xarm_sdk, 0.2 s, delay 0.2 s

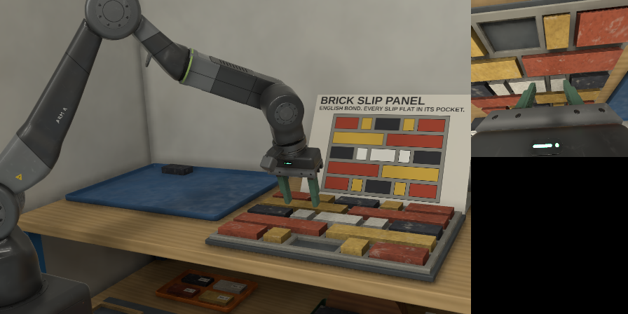R 498 -450 87, 32 -1 -95, 1 100 0, 55. Base. Camera -540 -918 440, 83 51 -22, 51 -86 -6
arm.set_servo_cartesian([497.5, -450.0, 87.2, -179.7, 18.8, 179.3])
arm.set_gripper_position(427)
base.move(0.0, 0.0, 0.0)

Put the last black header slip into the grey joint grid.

arm.set_servo_cartesian([550.4, -360.2, 87.9, -179.8, 18.3, 178.7])
arm.set_gripper_position(847)
